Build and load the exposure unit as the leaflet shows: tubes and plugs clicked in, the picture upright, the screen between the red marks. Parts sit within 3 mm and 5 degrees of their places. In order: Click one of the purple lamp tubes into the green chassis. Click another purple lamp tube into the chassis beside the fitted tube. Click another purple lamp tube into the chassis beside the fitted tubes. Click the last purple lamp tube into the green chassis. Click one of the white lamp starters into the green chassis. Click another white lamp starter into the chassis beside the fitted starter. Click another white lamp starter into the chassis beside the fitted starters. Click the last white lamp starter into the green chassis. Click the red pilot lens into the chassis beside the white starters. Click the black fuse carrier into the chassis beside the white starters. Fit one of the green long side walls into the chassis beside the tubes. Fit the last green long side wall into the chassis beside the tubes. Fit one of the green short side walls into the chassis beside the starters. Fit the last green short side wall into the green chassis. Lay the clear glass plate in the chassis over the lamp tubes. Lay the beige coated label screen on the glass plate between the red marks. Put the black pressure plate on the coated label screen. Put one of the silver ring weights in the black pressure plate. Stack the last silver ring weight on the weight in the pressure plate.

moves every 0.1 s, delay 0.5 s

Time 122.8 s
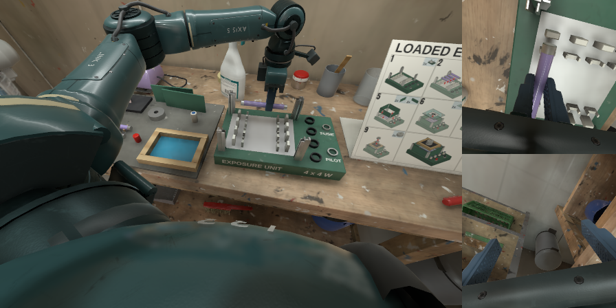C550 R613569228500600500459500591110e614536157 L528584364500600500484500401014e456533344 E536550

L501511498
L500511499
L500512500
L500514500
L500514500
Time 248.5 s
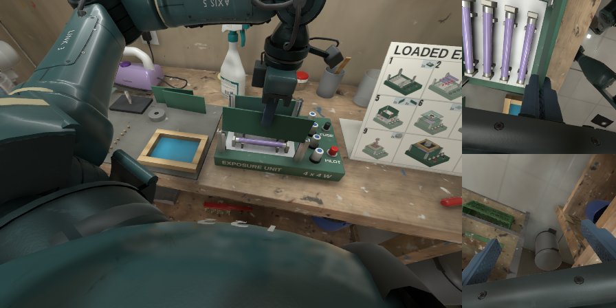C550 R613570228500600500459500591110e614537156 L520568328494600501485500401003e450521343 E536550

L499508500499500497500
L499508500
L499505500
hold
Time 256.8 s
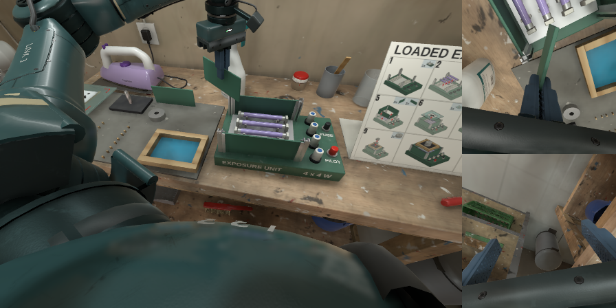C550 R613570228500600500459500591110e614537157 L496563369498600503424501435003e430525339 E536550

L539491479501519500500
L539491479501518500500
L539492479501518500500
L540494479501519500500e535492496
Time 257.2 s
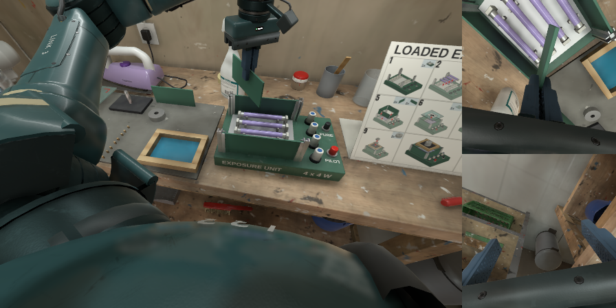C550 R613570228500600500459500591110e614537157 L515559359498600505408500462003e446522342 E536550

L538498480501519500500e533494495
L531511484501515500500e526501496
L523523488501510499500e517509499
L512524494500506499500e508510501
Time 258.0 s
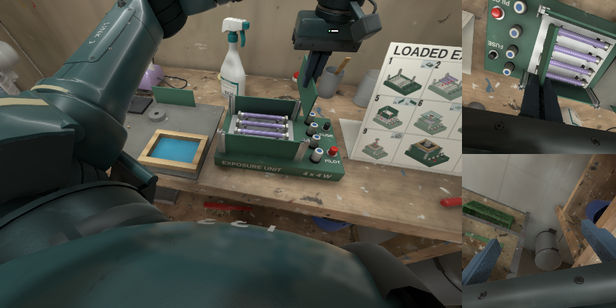C550 R613570228500600500459500591110e614537157 L545557343501600508401500512003e472519341 E536550

hold
hold
L500503500
L501506500
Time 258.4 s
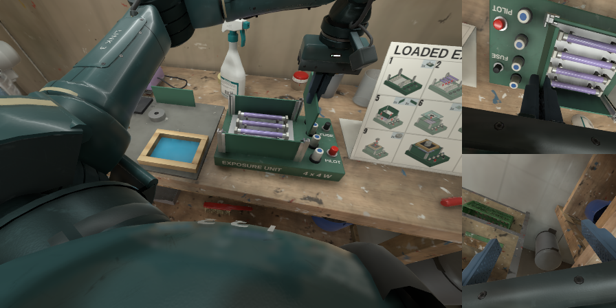C550 R613570228500600500459500591110e614537156 L548564342502600508401501516003e472521341 E536550

L500508500
L500507500
L500505499
L500502498
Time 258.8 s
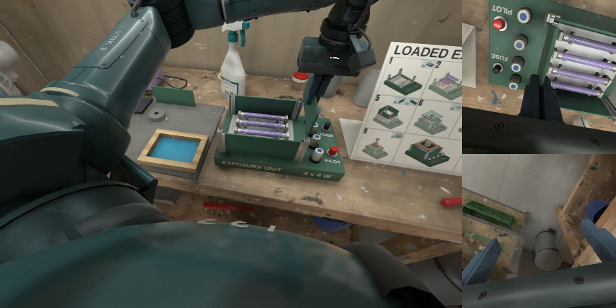C550 R613570228500600500459500591110e614537157 L548565342502600508401501516003e472522341 E536550

L500501498499500500500
hold
L500503498497500501500
L500505499495500501500
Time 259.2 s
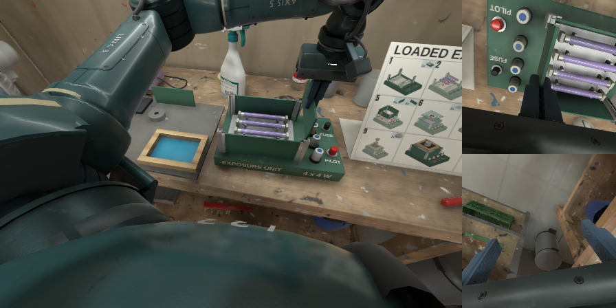C550 R613570228500600500459500591110e614537156 L548568342502600508401501515003e472523342 E536550

L500506499495500501500
L500507500495500501500
L500507500
L500508500497500500500
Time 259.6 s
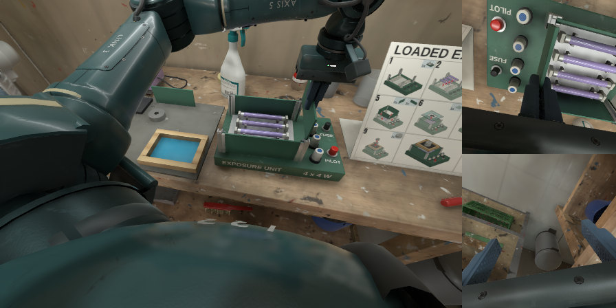C550 R613570228500600500459500591110e614537156 L548568342502600507401501515003e472523342 E536550

hold
L500502499
L500500499
hold
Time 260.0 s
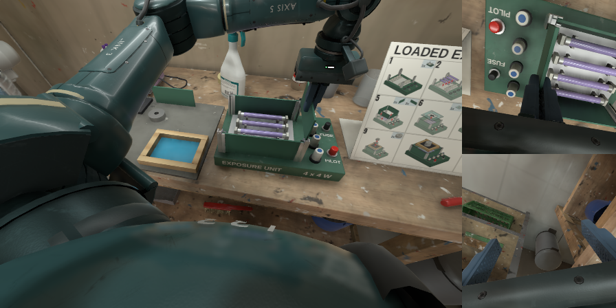C550 R613570228500600500459500591110e614537156 L548571342501600501401500515003e473525342 E536550

L500502499
L500509499
L500517499
L500522499
L500522499
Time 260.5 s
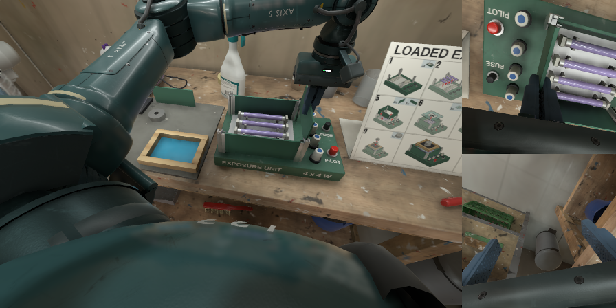C550 R613570228500600500459500591110e614537156 L548572343501600500401501515003e472526342 E536550

L500520499
L500517499
L500513499
L500508499
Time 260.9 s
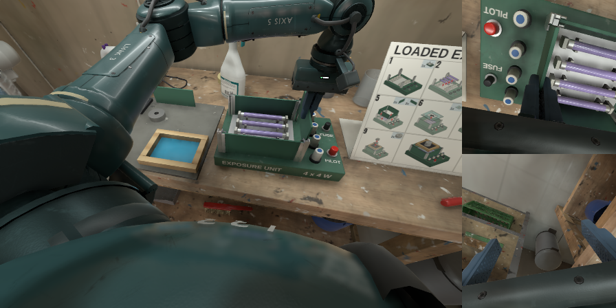C550 R613570228500600500459500591110e614537156 L548578343501600500401501515003e472529342 E536550

L500504499
hold
hold
L500500499500500500513
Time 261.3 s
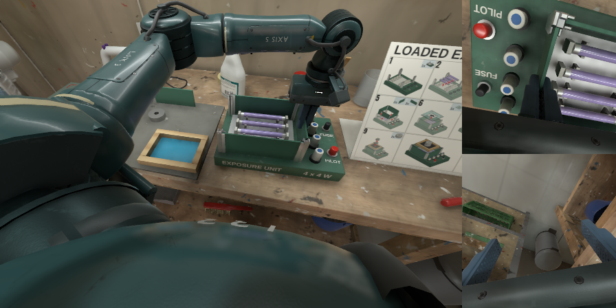C550 R613570228500600500459500591110e614537156 L548585343501600500401501515003e472532343 E536550

hold
hold
L500497501
L500487501
L499475501
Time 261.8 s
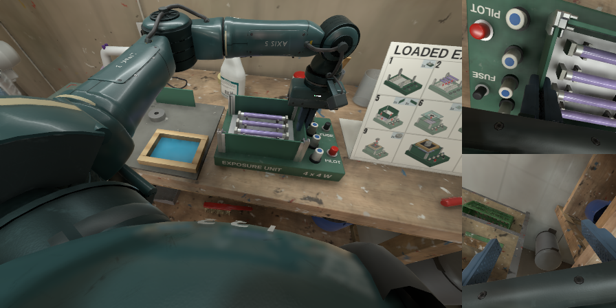C550 R613570228500600500459500591110e614537156 L548586343501600500401501515003e472533343 E536550

L497462502500499500500
L492455505500496500514
L480465512500490500500
L468482519500484501500
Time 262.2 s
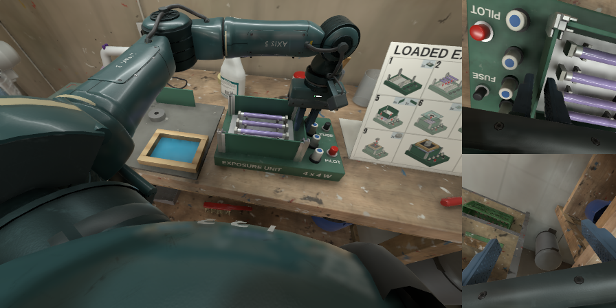C550 R613570228500600500459500591110e614537156 L548585342501600500401501515016e472532343 E536550

L462496523499481501500
L462502524500481500500e463499502
L462505523500481500500
L461505523500480500500
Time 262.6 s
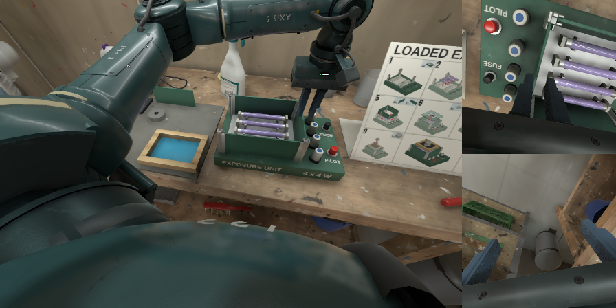C550 R613570228500600500459500591110e614537157 L546569344501600500401501511022e469525343 E536550

L461505523500480501500
L462505523500481501500
L462504523500481500500
L462505523500481500500
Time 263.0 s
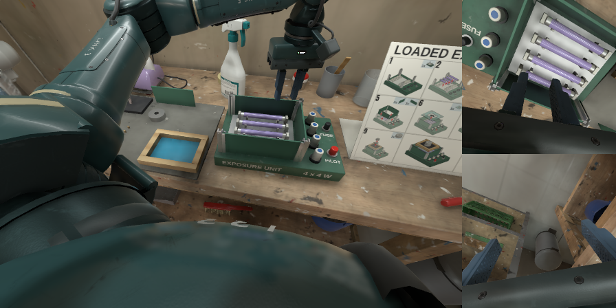C550 R613570228500600500459500591110e614537156 L530567353501600500401501485030e454525343 E536550

L462505523500481501500
L462505523500481501500
L461504524500480500500
L461504524500481500500
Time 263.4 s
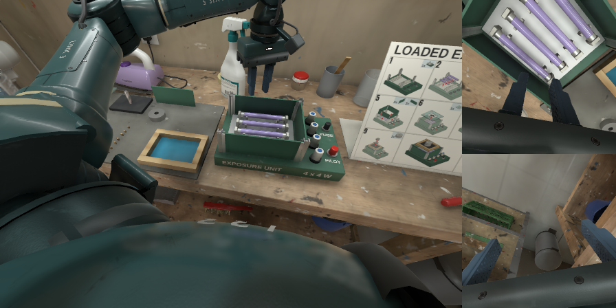C550 R613570228500600500459500591110e614537156 L514569363500600500409500458030e441527342 E536550

L462504523500481500500
L462504523500481501500
L462504523500480501500e485499493
L462505523500481500500
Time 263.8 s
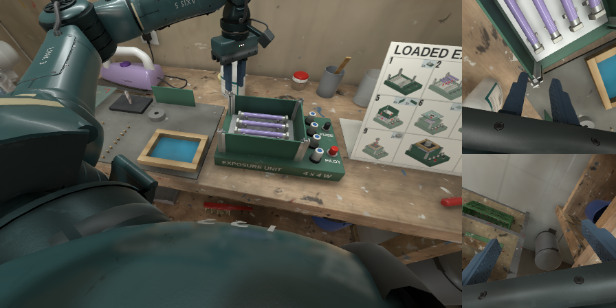C550 R613570228500600500459500591110e614537156 L500571371500600500422500437030e433529340 E536550

L462504523501481500500
L462505523501481501500
L466506521500482501500
L470508518500485500500
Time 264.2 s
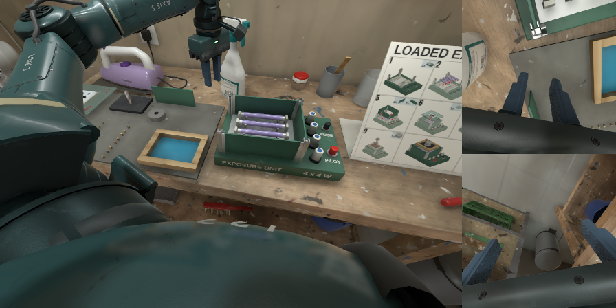C550 R613570228500600500459500591110e614537157 L482573382500600500446500416030e423531337 E536550

L482510511500491500500
L492513505
L499511501
L500507500
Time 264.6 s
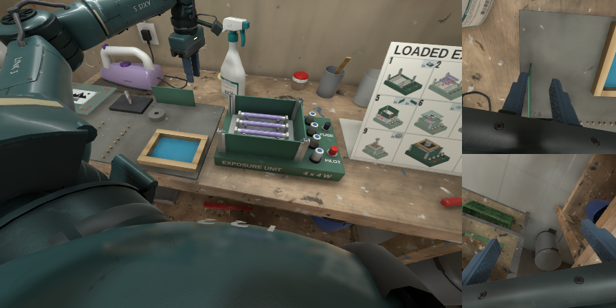C550 R613570228500600500459500591110e614537157 L467575392500600500471500404030e419532335 E536550

L501502500501500500500
hold
hold
hold
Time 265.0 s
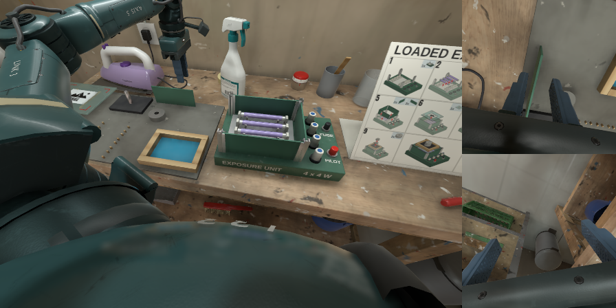C550 R613570228500600500459500591110e614537156 L460580396500600499482499402030e418533334 E536550

L489505502500500500486
L478510504
L469513505500499499500
L470514505
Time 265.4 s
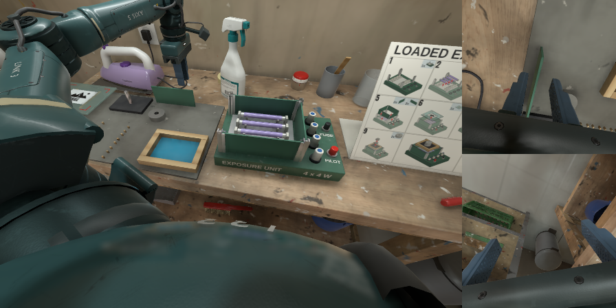C550 R613570228500600500459500591110e614537157 L460581396500600500482500402030e418533334 E536550

L480517503
L491521501
L498520501
L499516500
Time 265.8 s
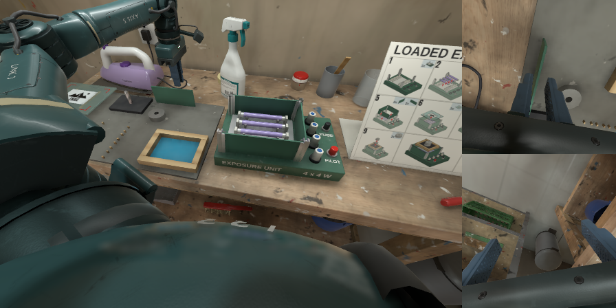C550 R613570228500600500459500591110e614537157 L454583397500600500482500402016e416534333 E536550

L500509500
hold
hold
L501500500500500500484
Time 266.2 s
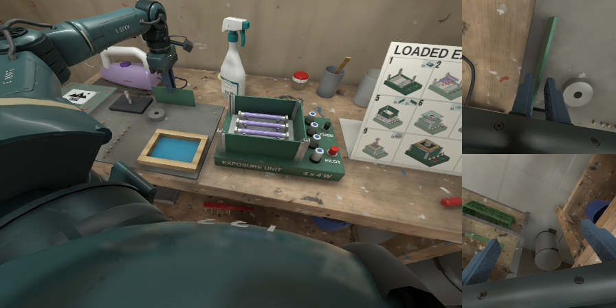C550 R613570228500600500459500591110e614537157 L447591398501600500483500401016e413536331 E536550

hold
hold
hold
hold
hold
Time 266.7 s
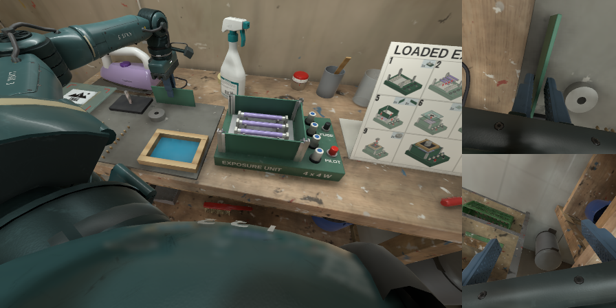C550 R613570228500600500459500591110e614537157 L447594398501600500483500401016e413537331 E536550

L502489498500502500500
L505479495500505500500
L512477489500511501500
L517483483500516501500
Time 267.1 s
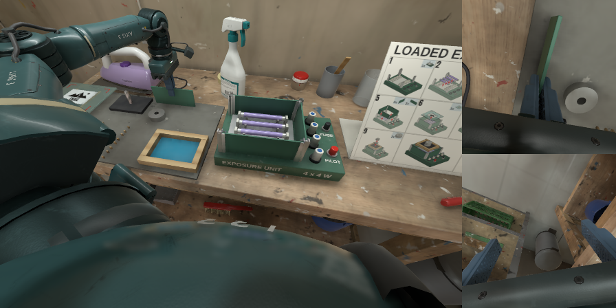C550 R613570228500600500459500591110e614537157 L447594398501600500483500401003e413537331 E536550

L520486480500518501500
L520487480500519500500
L521487480500519500500
L522487481500519501500
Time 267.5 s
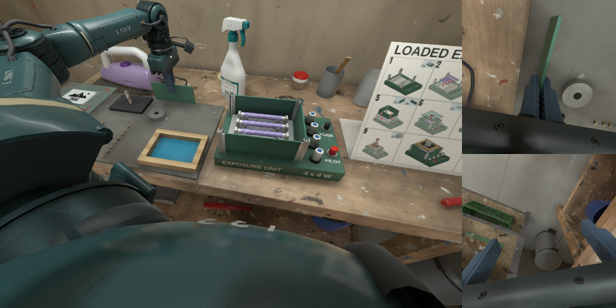C550 R613570228500600500459500591110e614537157 L449589397501600500478500402003e412536331 E536550

L521487480500519501500e501494500
L521488480500519501500
L521487480500519500500
L522487480501519500500
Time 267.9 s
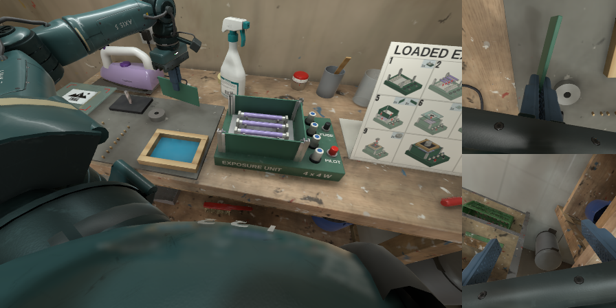C550 R613570228500600500459500591110e614537157 L458582388499600501450501413003e410535329 E536550

L521487481501519500500
L521487481501519501500
L521487481500519501500
L522487480500519500500
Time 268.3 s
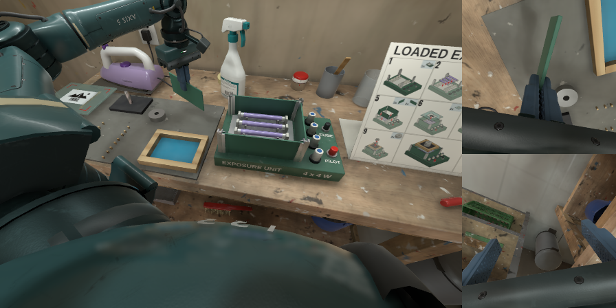C550 R613570228500600500459500591110e614537156 L467577379498600502428500430003e411533330 E536550

L521487480500519500500
L521488480501519500500
L521487480501519500500
L521487481501519500500e511490505
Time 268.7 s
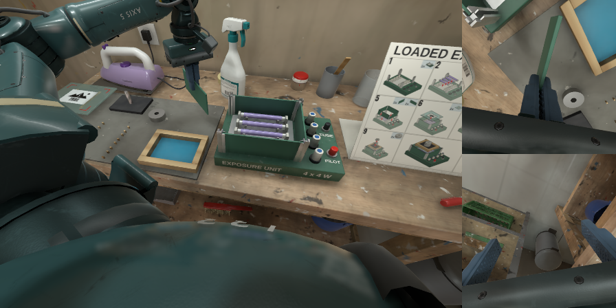C550 R613570228500600500459500591110e614537156 L476572371498600504412500453003e413532331 E536550

L522487481501519500500
L521488481501519500500
L519490482500518500500
L517494484500515500500
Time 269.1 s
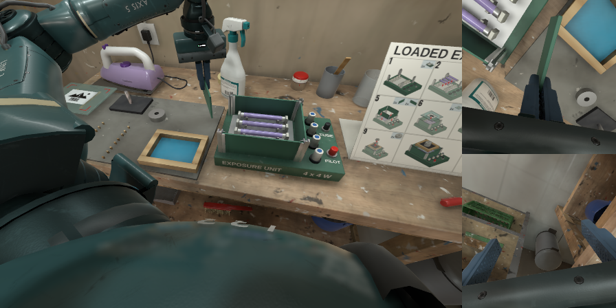C550 R613570228500600500459500591110e614537156 L483567364499600506403501475003e416531333 E536550

L512502489500510500500
L506509494500505499500
L501510498
L500506500
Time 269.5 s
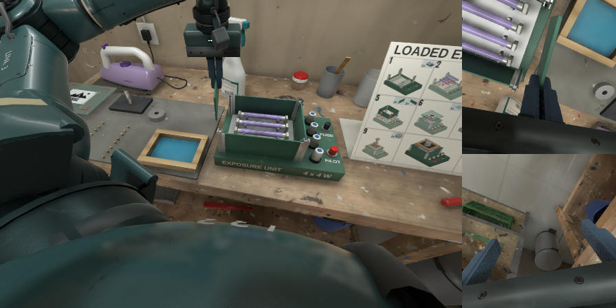C550 R613570228500600500459500591110e614537157 L493562355501600507400500506003e421527335 E536550

L500502500500500500500
hold
L500500500
hold
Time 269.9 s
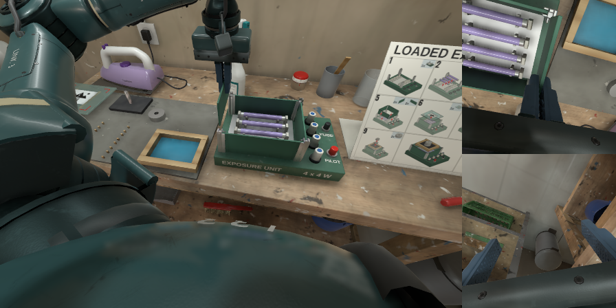C550 R613570228500600500459500591110e614537157 L496563352502600507401501515003e423527336 E536550

L500500501
L500502502
L500505503
L500507502
L500507501
L500505499
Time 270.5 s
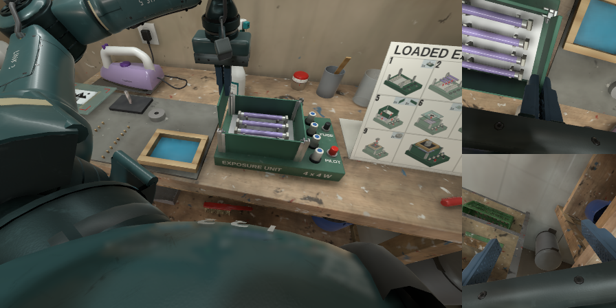C550 R613570228500600500459500591110e614537157 L496564352502600507401501515003e423528336 E536550

L500503498
L500502498
hold
L500503499498501501500
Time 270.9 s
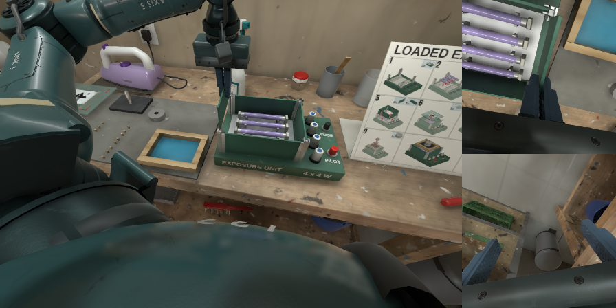C550 R613570228500600500459500591110e614537156 L496567353502600507401501515003e423528336 E536550

L500505499496501501500
L500506500495500501500
L500507500495500501500
L500508500496500501500
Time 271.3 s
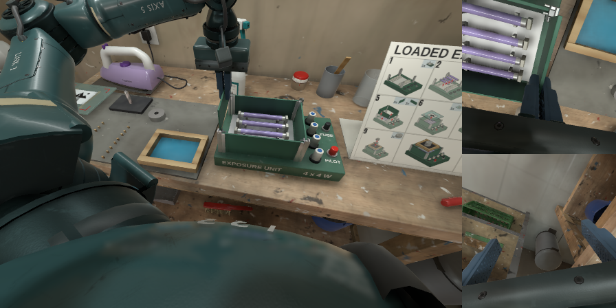C550 R613570228500600500459500591110e614537156 L496568353502600508401501515003e422529336 E536550

L500508500
L500506500
L500502500499500500500
hold
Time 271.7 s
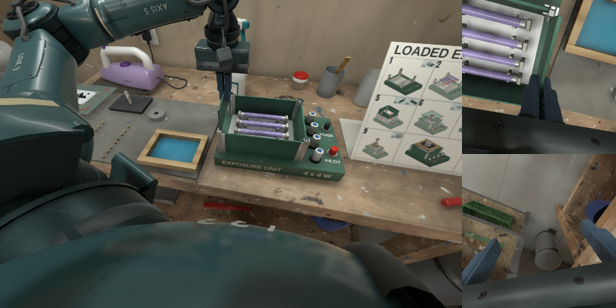C550 R613570228500600500459500591110e614537156 L496569353501600503401501515003e423529336 E536550

hold
L500509500
L500517500
L499523500
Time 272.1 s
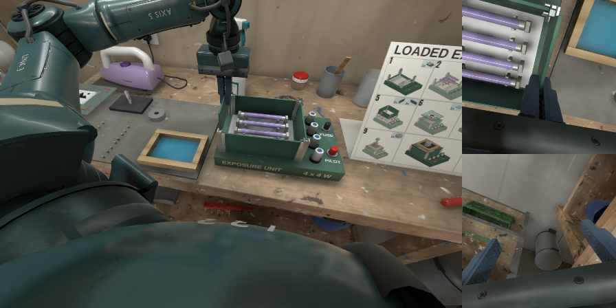C550 R613570228500600500459500591110e614537156 L497572353501600501401501516003e423530337 E536550

L500522500
L500519500
L500516500
L500512500
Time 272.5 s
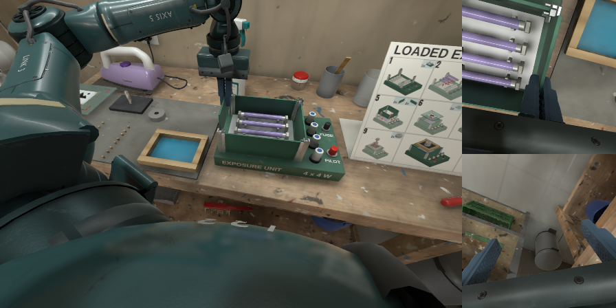C550 R613570228500600500459500591110e614537157 L497576354501600500401501516003e423531337 E536550

L500508499
L500504500
hold
L500501500
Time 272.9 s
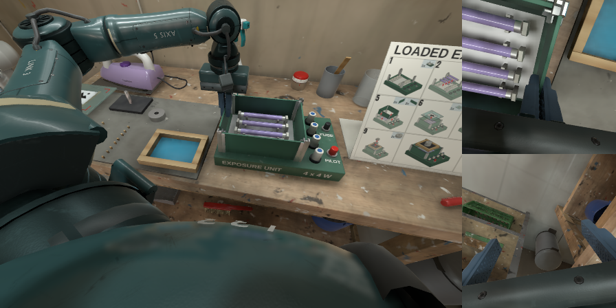C550 R613570228500600500459500591110e614537156 L497584354501600500401501515003e423534337 E536550

hold
L500501500500500500513
L500500500
hold
L500499500
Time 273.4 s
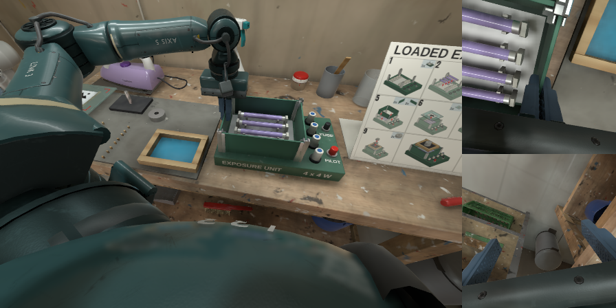C550 R613570228500600500459500591110e614537157 L497586354501600500401501515003e423535337 E536550

L500497500
L500489500
L501479500e501490500
L504467499500502499500
L509461497500504498534
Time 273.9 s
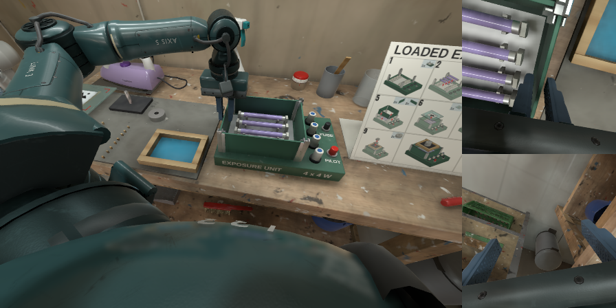C550 R613570228500600500459500591110e614537156 L497586354501600500401501515016e423535337 E536550

L519471494499509496500
L528487491498513494500
L532498489497515492500
L533501488497515492500
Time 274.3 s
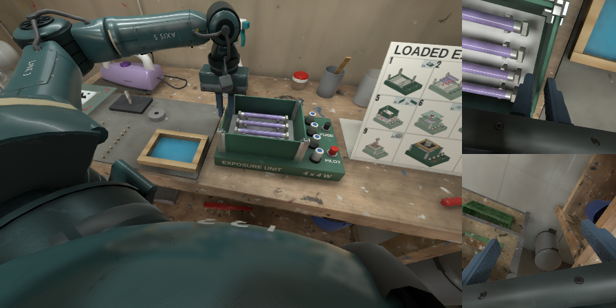C550 R613570228500600500459500591110e614537156 L497580353501600500401501516016e423532337 E536550

L532502488497515492500
L532502488496515492500
L528502490496514493500
L523502491497511495500e515500504
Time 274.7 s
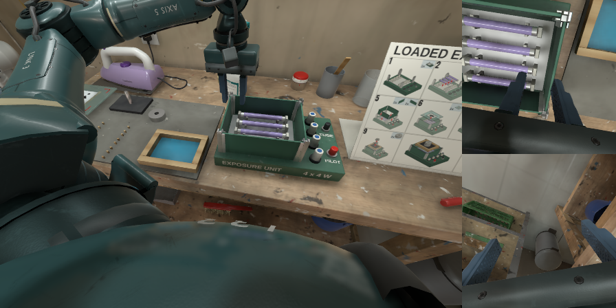C550 R613570228500600500459500591110e614537156 L505570351508600498405508529044e429530339 E536550

L516501494498508496500
L511500496498505497500
hold
hold
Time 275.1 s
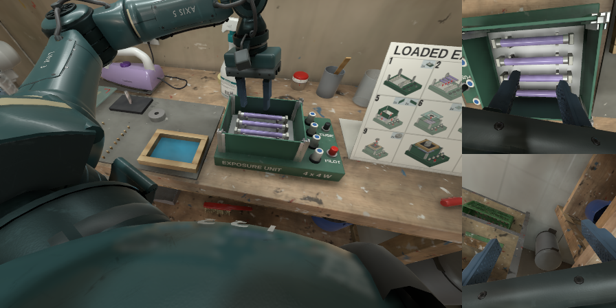C550 R613570228500600500459500591110e614537156 L517571346517598491413519546050e434531341 E536550

hold
hold
L500500500 B500501501
B499504502
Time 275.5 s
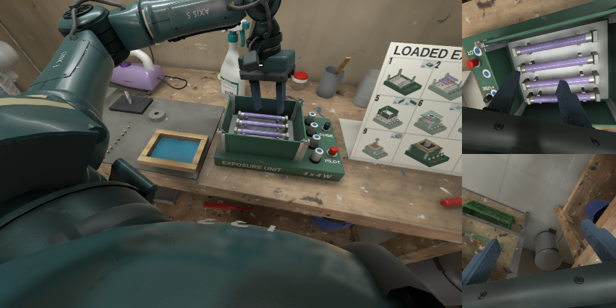C550 R613570228500600500459500591110e614537156 L525571343521597485422526556050e440531342 E536550

B498507503
B498510504
B498512505
B497514507
B496517508
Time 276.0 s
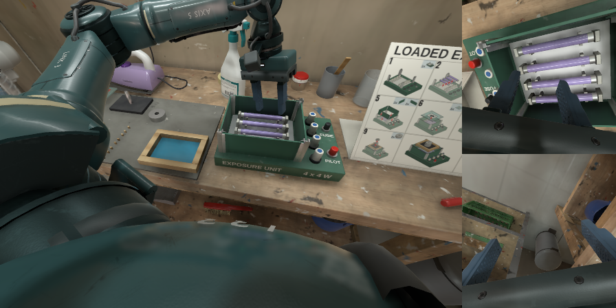C550 R613571228500600500459500591110e614537156 L525571343521597485422526556050e440531342 E536550

B496520509
B495522510
B495524511
B494527512
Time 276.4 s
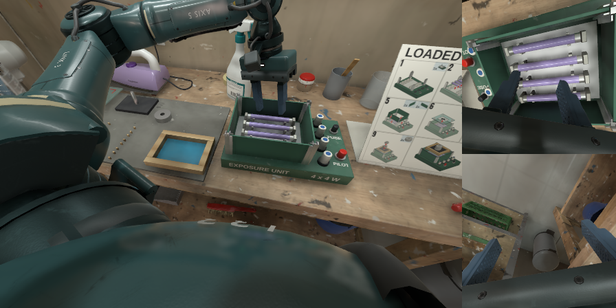C550 R613571228500600500459500591110e614537156 L525571343521597485422526556050e439531342 E536550

B494529514
B493531515
B493532515
B492534515
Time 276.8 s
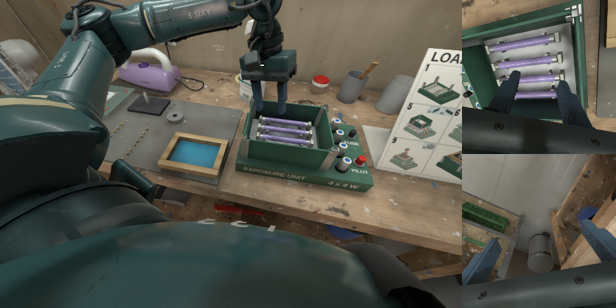C550 R613570228500600500459500591110e614537156 L525571343521597485422526556050e440531342 E536550

B492535516
B491537518
B491539518
B491540518
